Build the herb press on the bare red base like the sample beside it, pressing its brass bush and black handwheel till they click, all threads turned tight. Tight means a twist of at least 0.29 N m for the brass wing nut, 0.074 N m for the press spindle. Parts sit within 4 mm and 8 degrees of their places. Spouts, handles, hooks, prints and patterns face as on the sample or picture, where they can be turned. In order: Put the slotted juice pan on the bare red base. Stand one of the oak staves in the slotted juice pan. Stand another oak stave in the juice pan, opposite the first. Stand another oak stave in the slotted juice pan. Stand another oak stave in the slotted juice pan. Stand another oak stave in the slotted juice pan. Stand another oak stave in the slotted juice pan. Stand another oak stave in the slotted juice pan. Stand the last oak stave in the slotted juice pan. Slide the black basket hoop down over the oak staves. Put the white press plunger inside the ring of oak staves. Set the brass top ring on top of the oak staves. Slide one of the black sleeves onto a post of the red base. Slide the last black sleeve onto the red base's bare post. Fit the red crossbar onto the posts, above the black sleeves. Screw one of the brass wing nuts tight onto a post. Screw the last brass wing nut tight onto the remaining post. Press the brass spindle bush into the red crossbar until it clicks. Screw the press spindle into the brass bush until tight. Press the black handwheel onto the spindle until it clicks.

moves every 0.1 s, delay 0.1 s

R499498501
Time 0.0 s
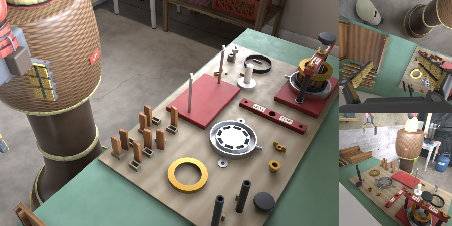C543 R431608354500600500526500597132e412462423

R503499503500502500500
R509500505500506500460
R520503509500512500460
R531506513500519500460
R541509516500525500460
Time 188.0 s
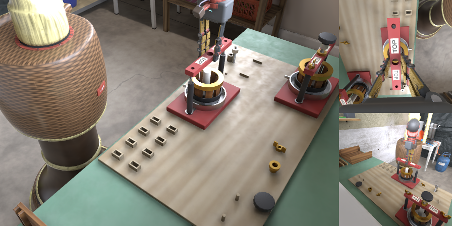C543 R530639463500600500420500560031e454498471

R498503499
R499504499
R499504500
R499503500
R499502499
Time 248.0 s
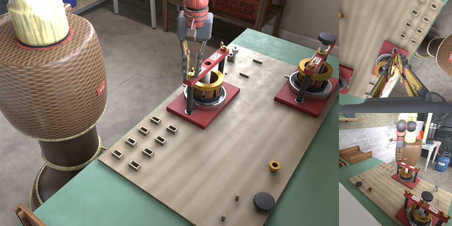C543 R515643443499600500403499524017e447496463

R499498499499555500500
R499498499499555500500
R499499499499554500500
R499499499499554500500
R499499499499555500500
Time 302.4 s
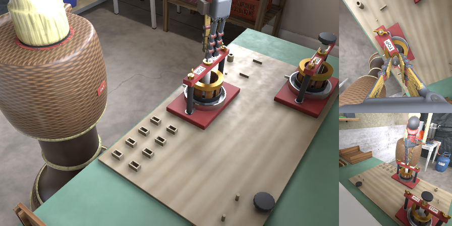C543 R529636463499600501536501407024e452496471

hold
hold
hold
R498499500500500500500
hold
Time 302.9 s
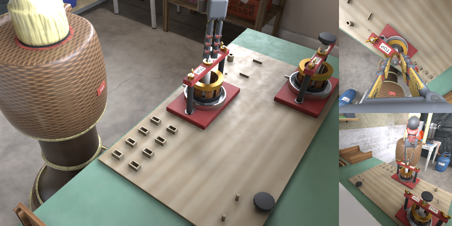C543 R530636463498600501508501400031e452497471

hold
hold
R498498500500477500500
R498498500501454500500
R498498500501444499500
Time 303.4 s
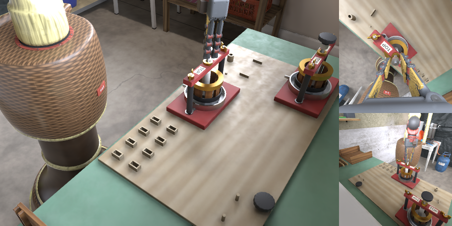C543 R529636463498600500529501404031e452497471

R499499499502443499500
R498499499502442500500
R499498499501443500500
R499498499501443499500
R499498499501443499500
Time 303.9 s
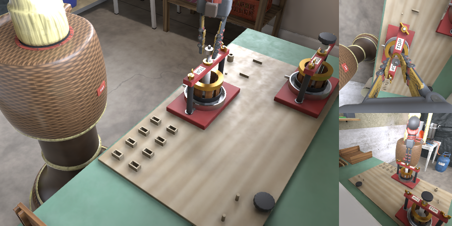C543 R529636463498600501597502476031e452497471

R498499499502443500500
R499498499502443500500
R499498499501443499500
R499498499501443499500
R498499499501443499500
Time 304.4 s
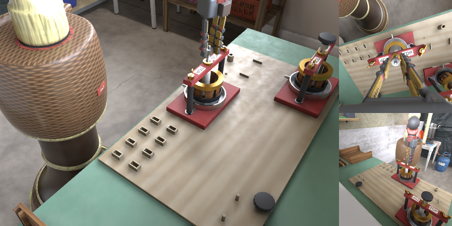C543 R529636463499600501570500571031e452497471

R499499499501443500500
R499498499501443500500
R499498500502443499500
R499498500502443499500
R498498499501442499500
